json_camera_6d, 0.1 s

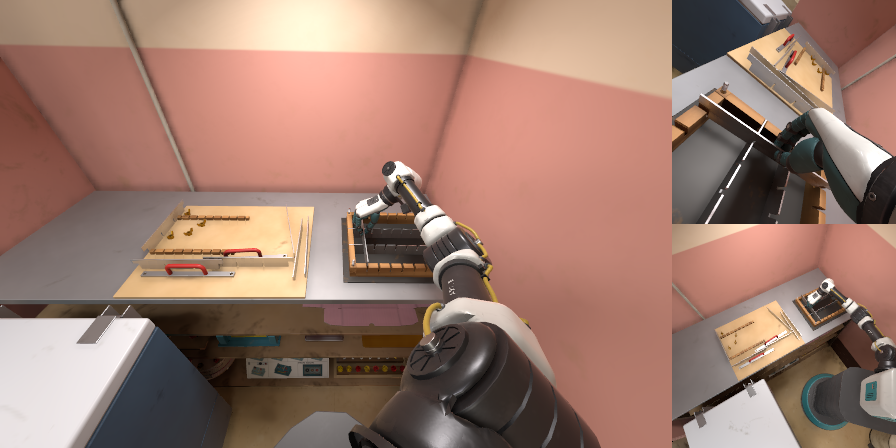R 97 23 838, -7 75 66, -100 -3 -7, 0, tips 15 40 125, 24 54 125, 6 53 126, -10 42 58, -22 41 52. Base. Head -45 38. Camera 630, 2 -77 -64
{"arm": {"position": [0.097, 0.023, 0.838], "rotation": [0.032, 0.663, -0.748, -0.997, -0.031, -0.071], "gripper": 0.000, "thumb": [0.015, 0.040, 0.125], "index": [0.024, 0.054, 0.125], "middle": [0.006, 0.053, 0.126], "ring": [-0.010, 0.042, 0.058], "little": [-0.022, 0.041, 0.052]}, "base": [0.000, 0.000, 0.000], "head": [-0.794, 0.665]}

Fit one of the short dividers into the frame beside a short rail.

{"arm": {"position": [0.098, 0.028, 0.841], "rotation": [0.032, 0.664, -0.747, -0.997, -0.030, -0.070], "gripper": 0.000, "thumb": [0.017, 0.049, 0.122], "index": [0.023, 0.050, 0.123], "middle": [0.006, 0.049, 0.124], "ring": [-0.011, 0.043, 0.057], "little": [-0.021, 0.041, 0.053]}, "base": [0.000, 0.000, 0.000], "head": [-0.793, 0.665]}
